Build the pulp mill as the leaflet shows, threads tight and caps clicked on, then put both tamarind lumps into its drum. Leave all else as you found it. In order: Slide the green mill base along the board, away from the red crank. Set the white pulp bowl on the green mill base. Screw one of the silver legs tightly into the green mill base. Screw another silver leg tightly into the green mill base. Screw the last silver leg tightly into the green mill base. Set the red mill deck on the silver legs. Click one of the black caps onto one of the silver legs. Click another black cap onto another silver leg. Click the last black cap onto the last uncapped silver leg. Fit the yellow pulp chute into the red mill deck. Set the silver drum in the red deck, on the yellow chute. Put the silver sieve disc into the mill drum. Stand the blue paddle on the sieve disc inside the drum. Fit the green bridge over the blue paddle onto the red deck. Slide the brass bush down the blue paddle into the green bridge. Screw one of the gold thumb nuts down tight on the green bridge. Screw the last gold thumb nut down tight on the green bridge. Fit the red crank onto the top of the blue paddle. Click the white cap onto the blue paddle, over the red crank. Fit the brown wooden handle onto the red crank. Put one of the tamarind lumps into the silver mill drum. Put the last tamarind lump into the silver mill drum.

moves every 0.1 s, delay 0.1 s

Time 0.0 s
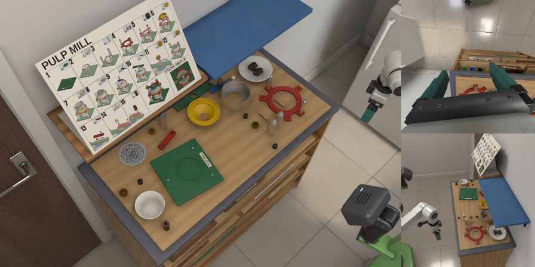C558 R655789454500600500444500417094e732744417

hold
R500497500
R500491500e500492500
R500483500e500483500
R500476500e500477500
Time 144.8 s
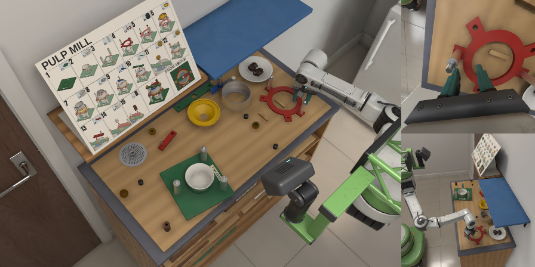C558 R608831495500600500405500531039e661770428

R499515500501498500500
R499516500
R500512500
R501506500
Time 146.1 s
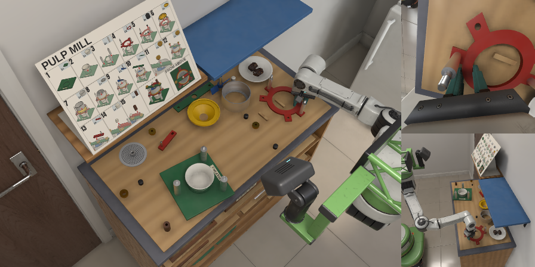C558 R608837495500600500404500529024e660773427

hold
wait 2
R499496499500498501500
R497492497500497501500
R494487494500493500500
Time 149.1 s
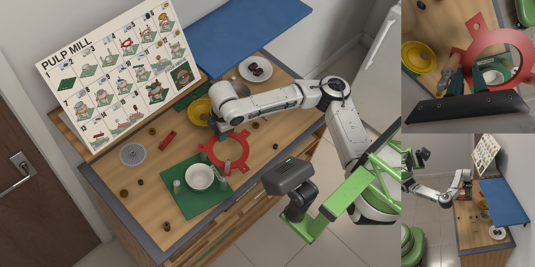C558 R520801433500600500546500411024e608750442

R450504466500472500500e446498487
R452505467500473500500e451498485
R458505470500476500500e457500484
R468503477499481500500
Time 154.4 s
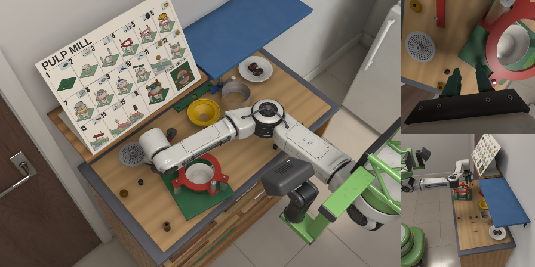C558 R472812406505599516597499476036e555750419

R456536496508488500500
R459533499506491500500
R469525501
R480518502501498501500
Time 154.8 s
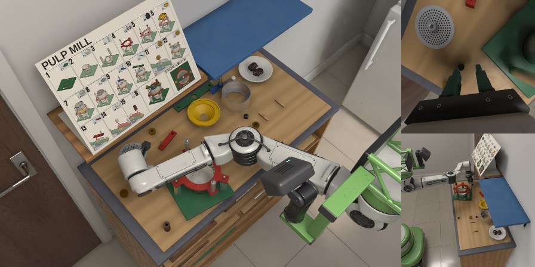C558 R456825405503597525600499491036e539757399

R490509502501499501500
hold
hold
hold
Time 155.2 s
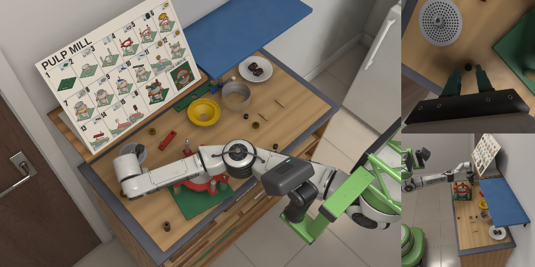C558 R450830405502596526600500493036e534760390

R500500500
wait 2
R501508503
R501515506
R501516506
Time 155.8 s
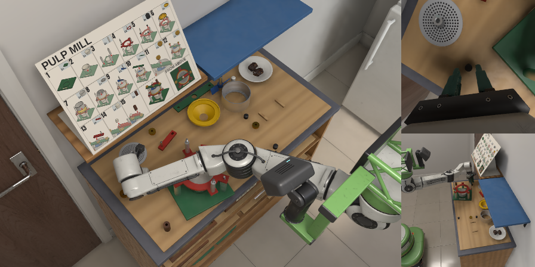C558 R450831406502596526600500493036e534761390

R500511503
hold
R501502501
hold
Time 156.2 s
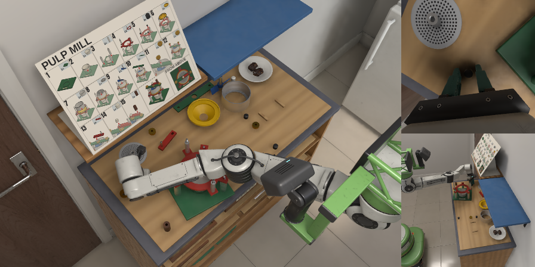C558 R450836408502596526600500493036e534764388

R500500500499500500464
hold
hold
hold
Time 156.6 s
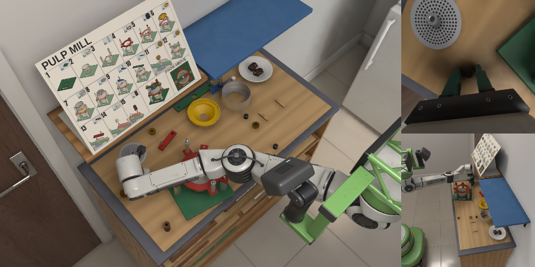C558 R450836408502597525600500493036e534764388

hold
hold
hold
hold
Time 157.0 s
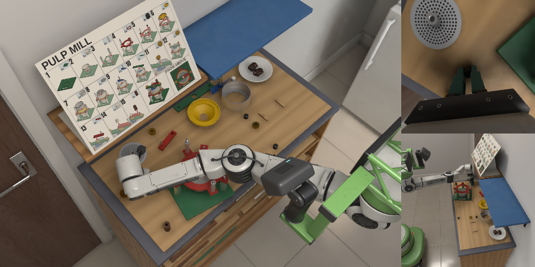C558 R450836408502597525600500493018e534764388

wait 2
R503493499e505492511
R507486498
R515477496
R522470493
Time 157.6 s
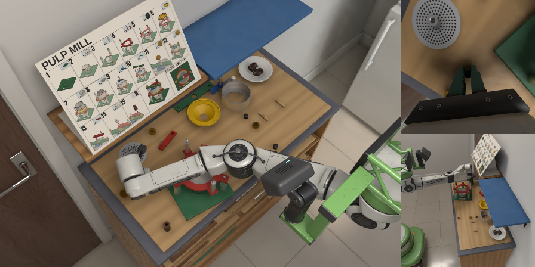C558 R451834407502597526600500493017e535761392

R529460491
R533455489e526474538
R537455488e525472534
R541459487
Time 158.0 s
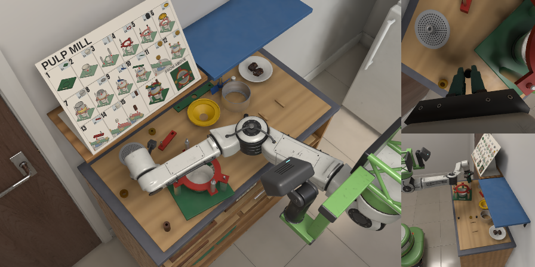C558 R463818403501597526600501493017e545753409

R542466487
R540472487
R532482490
R523490493
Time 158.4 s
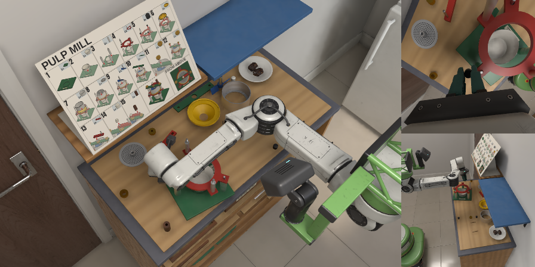C558 R479804398501597526600501493017e556745420

R512495496
hold
hold
hold
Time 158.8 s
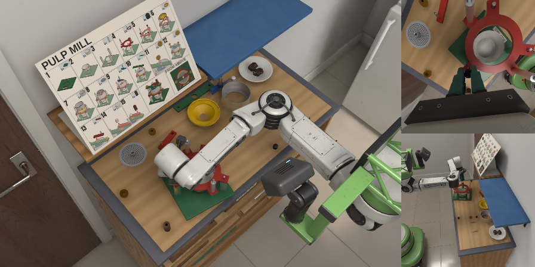C558 R486801396502597525600500493017e560744423

hold
R500501500
R500503500e500498500
R500505500
R500505500
R500506500
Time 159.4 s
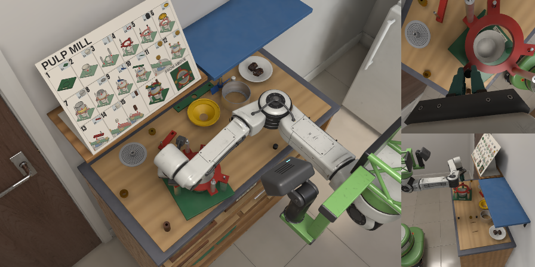C558 R485802396502597526600500493017e559743423

R499505500
R499506500
R500506500
R501506500
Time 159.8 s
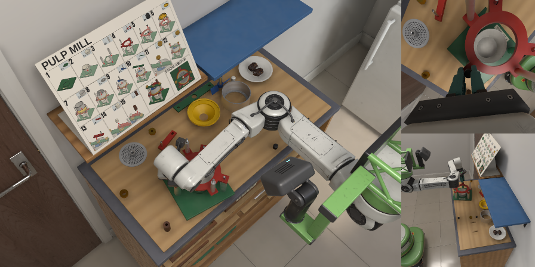C558 R485805396502597525600500493017e559745423

R501505500
R500505500
R500506500
R501507500500500500500
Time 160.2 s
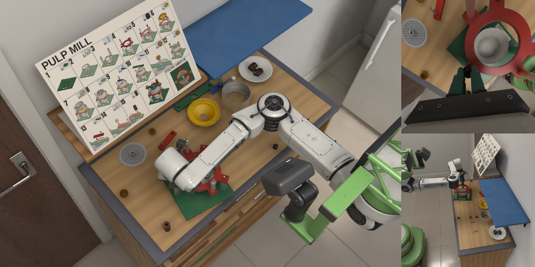C558 R485807396502597526600500493017e559746423

R501507500
R501506500
R501507500
R501510500
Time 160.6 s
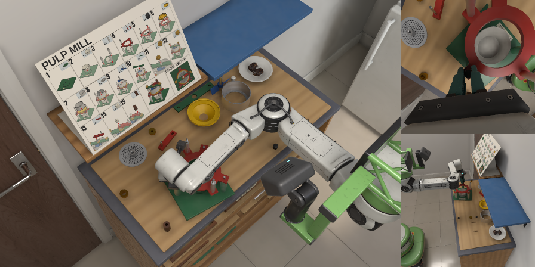C558 R485809396501597526600501493017e559748423

R501511499
R501514499
R502516500
R502519500
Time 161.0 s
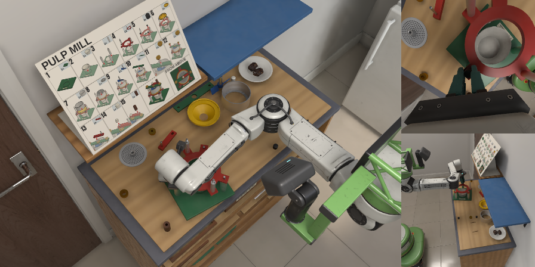C558 R485809396501596526600501493018e559748423

R502520500
R500500500500500500500
hold
hold
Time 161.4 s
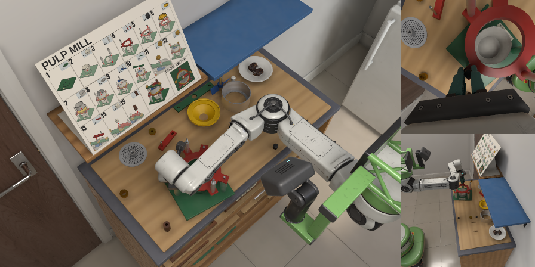C558 R485810396501596527600500493017e559748423

hold
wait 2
R501499499499500499500
R501498499
hold
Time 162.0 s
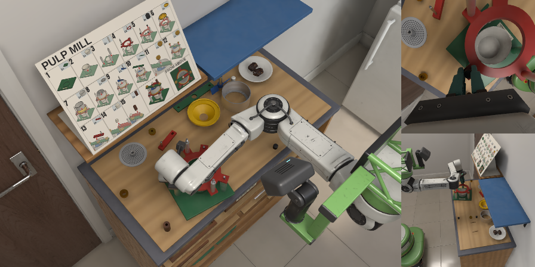C558 R485810396501597526600500493017e559749423

hold
hold
hold
R501499499
R501500499
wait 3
R501500500500500500512
hold
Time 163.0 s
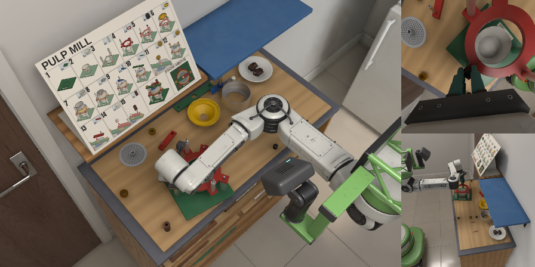C558 R485810396501597526600500493017e559749423

hold
hold
R500499500
hold
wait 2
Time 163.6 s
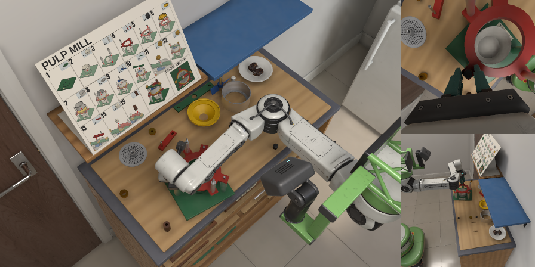C558 R485810396501597526600500493029e559749423

R500499500
R500496499
R500492498
R501489497
R502486497499500500505
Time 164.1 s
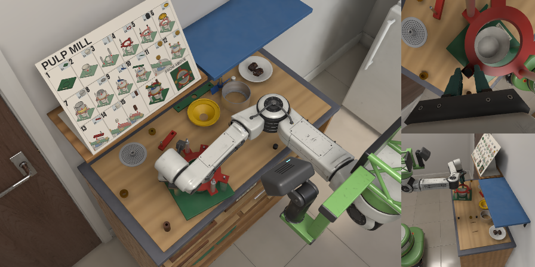C558 R485808396502597526600500493029e559748423

R507484499498500500500
R514484503497500500500
R527486509496500500500e526493519
R538490516495500500500e539496526
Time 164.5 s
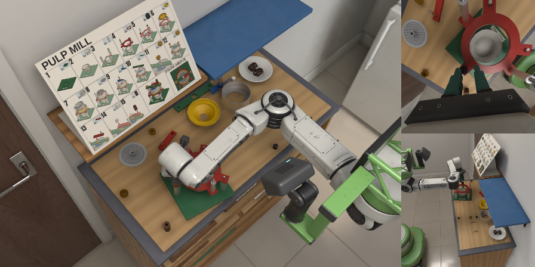C558 R489801396501597523600500493034e562746425

R549497523494500500500e551501530
R555504527494500500500
R557509530495500500500
R556514531496500500500
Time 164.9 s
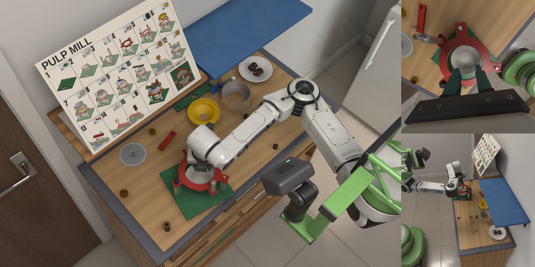C558 R507800404501599516600501493034e582746436

R555518531497500499500e565511514
R554519531498500499500
R554520531498500499500
R554521531498500500500
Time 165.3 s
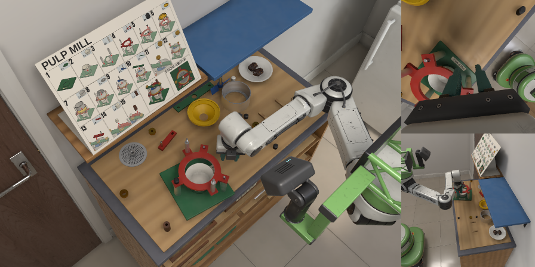C558 R530807417501599511600500493034e610751442

R553522531498500500500
R552524530498500500500e562510489
R552525530498500500500
R552524530498500500500
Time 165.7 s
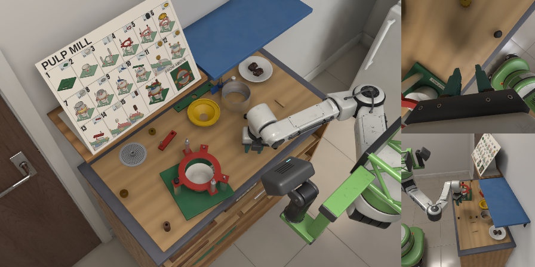C558 R556818431500600508600500493034e637757439

R548524528497500500500
R542522525497500500500
R531518519497500500500
R520512511496500500500
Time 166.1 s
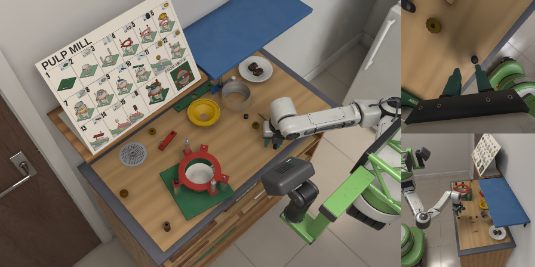C558 R575828442500600503600500493034e658761431

R509506505
hold
hold
hold
hold
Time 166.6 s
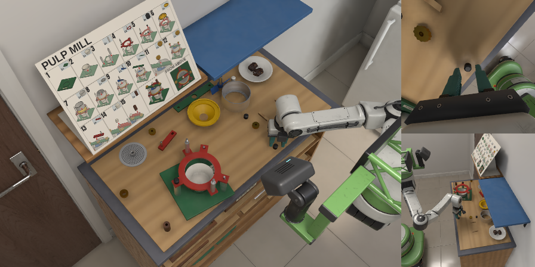C558 R578830444500600500600500493034e663762428

R500508500
R500515500500501499500
R500516500
R499511500
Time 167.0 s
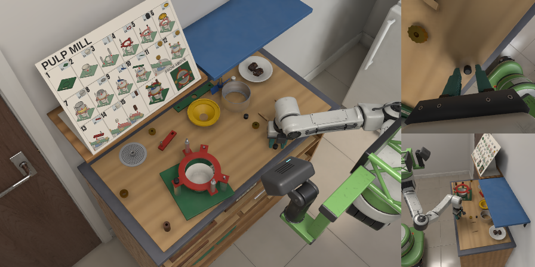C558 R578834444501600500600499493034e662764428

R500506500
hold
hold
R500500500500500500466
hold
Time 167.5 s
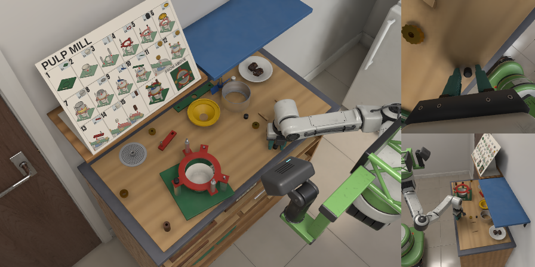C558 R578837444501600500600499493034e662766428

hold
hold
hold
hold
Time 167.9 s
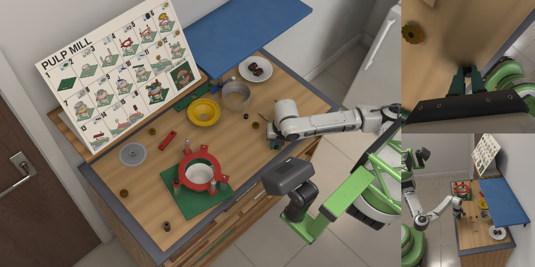C558 R578837444501600500600499493018e662766428

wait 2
R499496499
R497492497
R491489492
R484487485e488493508
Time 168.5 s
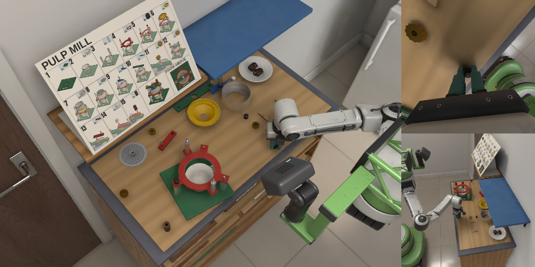C558 R577835443501600500600499492018e661765428

R474481477
R466475470
R460472464
R458471462
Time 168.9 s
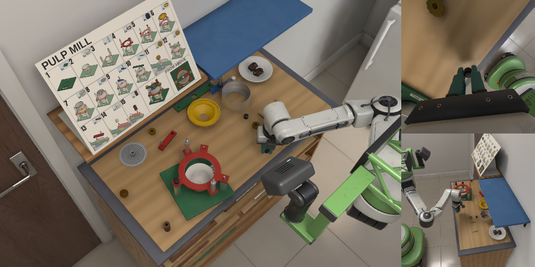C558 R565826433501600500600499493018e653763433

R456471461
R456471460e445487514
R456472460e443484511
R456473461e441484507
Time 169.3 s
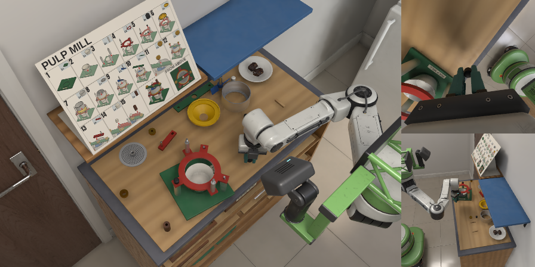C558 R549815419501600500600499492018e632759440

R458475462
R462477465
R470483473
R479489481
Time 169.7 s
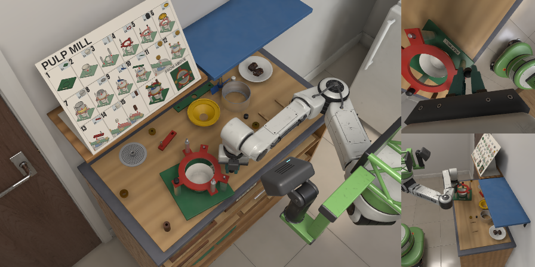C558 R530804402501600500600499493018e608752442

R489494491
R497498497
hold
hold
R500500500
